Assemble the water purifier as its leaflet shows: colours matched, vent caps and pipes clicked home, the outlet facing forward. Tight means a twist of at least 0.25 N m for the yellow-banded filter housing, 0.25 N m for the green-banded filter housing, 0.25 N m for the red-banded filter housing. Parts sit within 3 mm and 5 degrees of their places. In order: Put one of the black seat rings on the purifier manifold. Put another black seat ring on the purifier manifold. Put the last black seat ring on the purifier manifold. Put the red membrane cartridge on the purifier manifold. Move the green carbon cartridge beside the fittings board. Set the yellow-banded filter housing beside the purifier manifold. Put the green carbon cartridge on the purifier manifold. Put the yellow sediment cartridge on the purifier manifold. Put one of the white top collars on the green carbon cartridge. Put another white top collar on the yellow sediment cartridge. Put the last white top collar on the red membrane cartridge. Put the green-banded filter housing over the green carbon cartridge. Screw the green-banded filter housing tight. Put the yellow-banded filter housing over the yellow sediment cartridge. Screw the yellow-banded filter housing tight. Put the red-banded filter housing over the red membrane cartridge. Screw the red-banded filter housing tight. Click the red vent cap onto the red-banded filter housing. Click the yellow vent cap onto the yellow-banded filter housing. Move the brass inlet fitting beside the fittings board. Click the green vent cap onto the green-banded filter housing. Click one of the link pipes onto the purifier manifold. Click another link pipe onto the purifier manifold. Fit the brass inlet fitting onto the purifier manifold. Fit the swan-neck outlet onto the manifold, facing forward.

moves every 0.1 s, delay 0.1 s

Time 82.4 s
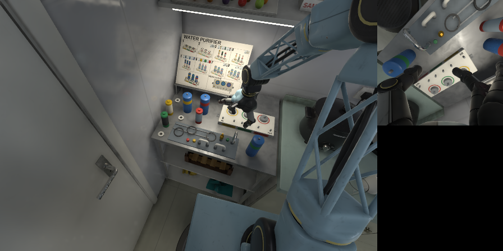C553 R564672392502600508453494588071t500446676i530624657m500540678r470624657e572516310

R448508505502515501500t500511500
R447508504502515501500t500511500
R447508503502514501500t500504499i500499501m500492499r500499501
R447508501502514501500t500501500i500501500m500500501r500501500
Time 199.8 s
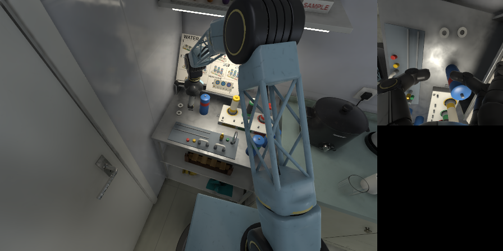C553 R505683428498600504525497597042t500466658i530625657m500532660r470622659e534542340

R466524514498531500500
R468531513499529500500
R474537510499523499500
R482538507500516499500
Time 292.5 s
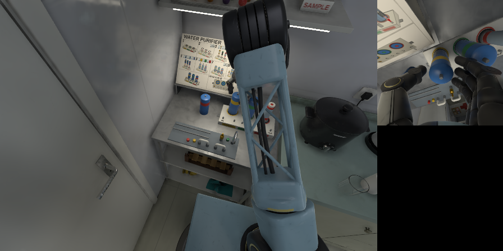C553 R572673434500600499577500436067t500455676i530542678m500545678r470542678e535544342

R500499500500454501500
R500500501500453500500
R500500501500453500500m500499500
R500499500500453501500
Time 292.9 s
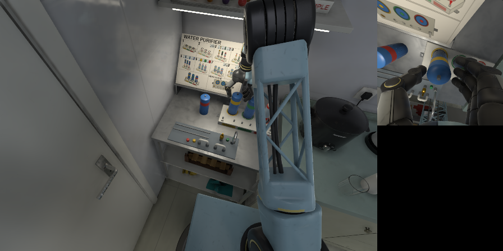C553 R572673434500600500600500502065t500455676i530542678m500543678r470541678e544541341

R501500500500452501500
R500500500500452501500
R499500500500453501500t500501500e517497499
R500500501500453501500
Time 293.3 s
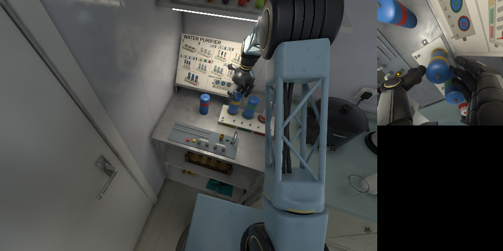C553 R572673434500600500573500569065t500455676i530543678m500543678r470542678e554539340

R500500501500453501500
R500499500501453500500
R501499500501452500500
R500499500500452501500
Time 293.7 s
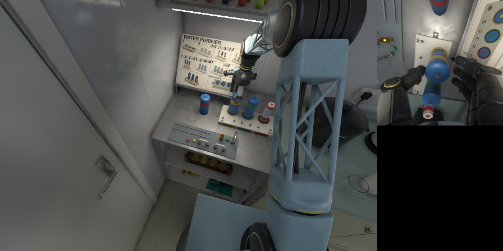C553 R571673434500600500509500600066t500454676i530543678m500543678r470542678e561538340

R501500500500453501500t500503500
R500500500500453500500
R499500500500453500500
R499500500500452501500
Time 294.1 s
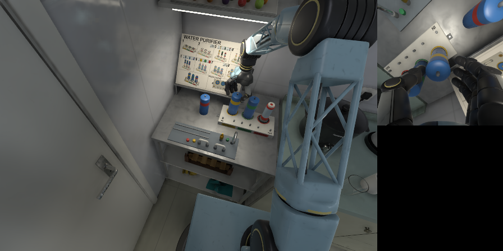C553 R571673434500600500440500580065t500455676i530543678m500543678r470542678e570538339

R500500500500452501500
R500500499500453500500
R500500499500453500500t500500499
R500500499500453500500t500499500
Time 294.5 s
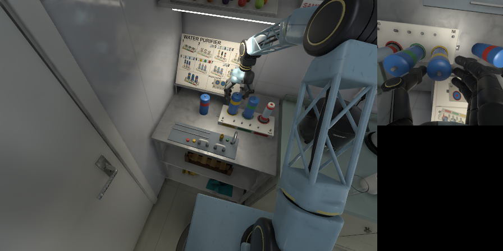C553 R571673434500600500402500519063t500456676i530543678m500543678r470542678e580539339

R501500499500453501500
R500500499500453501500
R501500500500453500500
R501500500500453500500
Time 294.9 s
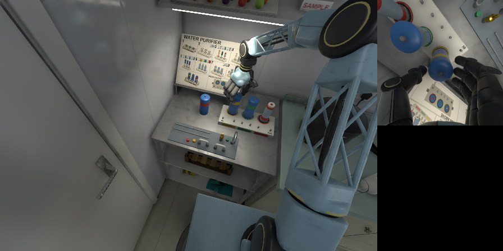C553 R571673434500600500414500449064t500455676i530543678m500543678r470542678e589542338

R500500500500454501500
R500499499500455501500
R500500499500455501500
R501500500500459500500
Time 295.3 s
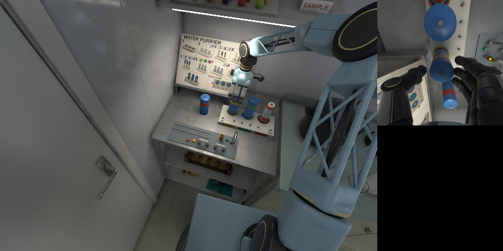C553 R571673434500600500467500405064t500455676i530543678m500543678r470542678e598545338

R501500501500466500500
R500500500500478501500
R500500500500491501500
hold
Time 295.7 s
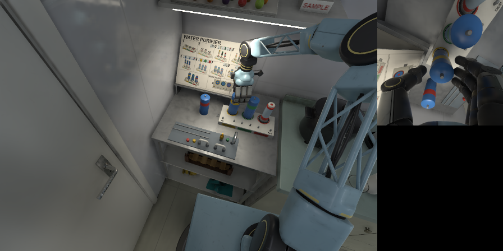C553 R572673434499600499511499401064t500455676i530543678m500543678r470542678e604548338

hold
hold
Rt500504500i500496500m500497500r500497500
Rt500507500i500493500m500493500r500493500
Rt500510500i500490500m500490500r500490500
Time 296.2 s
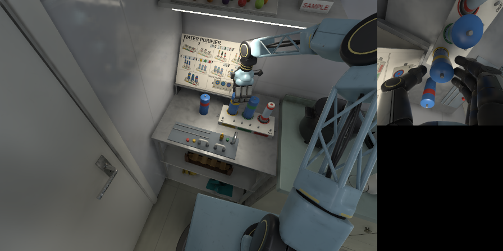C553 R571673434499600499511500401062t500457676i530541678m500542678r470541678e604549338

R501500500500502500500t500503500i500499500m500499500r500499500
R500500500500512499500t500506498i500499499m500497499r500499499
R500500500500523499500t500515495i500495498m500491498r500495498
R498500500500534500500t500526491i500487497m500484497r500488497
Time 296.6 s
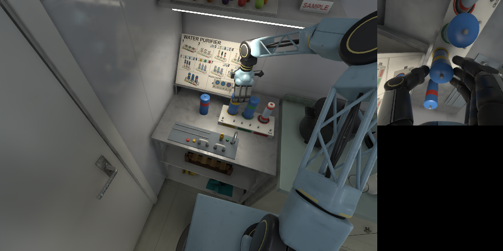C553 R572673434500600499498499400054t500463675i530536678m500541678r470536678e603548338

R498500500501542500500t500526491i500487497m500482496r500488497
R497500500500546500500t500529490i500487497m500477495r500487497
R497499500500547500500i500491498m500474495r500488498
R496499501500547499500i500493499
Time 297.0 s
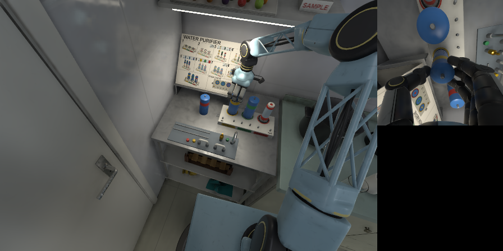C553 R572673434499600499439499421051t500467674i530524675m500542678r470529676e596545338

R495499501501546499500
R494500503501546499500
R494500504501547500500
R494500505501548500500m500477495
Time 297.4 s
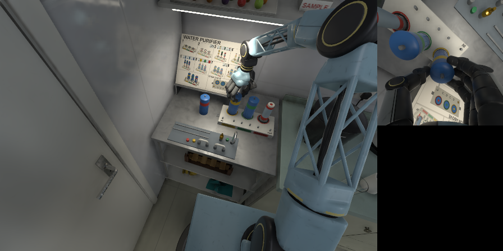C553 R572673433500600499402499479051t500467675i530523676m500541678r470527676e587541339

R495500506500548499500
R495500507500548499500
R496500508501549499500
R497500508501549499500t500529490m500479496r500492498
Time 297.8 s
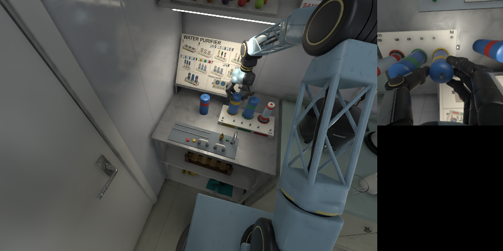C553 R572673433499600499413500549051t500465675i530522676m500540678r470526676e579539339

R498500509501548499500
R499500509501548499500
R500500508501549499500
R501500508501549499500
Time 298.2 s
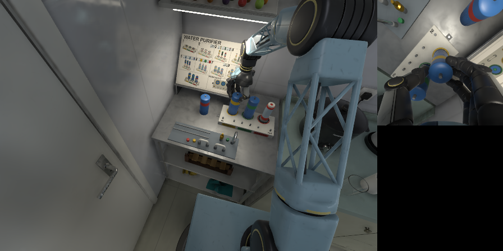C553 R571673433500600499469501595051t500463675i530520675m500538678r470525676e570538340

R502500508501548499500
R502500507501548499500t500530490i500499499m500482496r500495498
R503500507501549499500
R503500506501549499500
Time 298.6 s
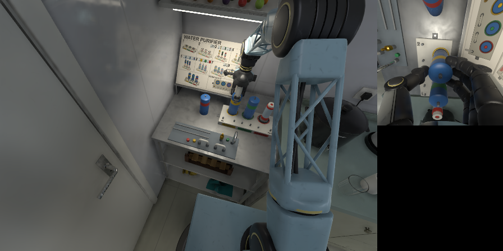C553 R571673433500600499540501591051t500463676i530520675m500538678r470524676e561538340

R504500506501548499500
R504500505501548499500e477506503
R504500504500549499500e476506503
R504500504500549499500
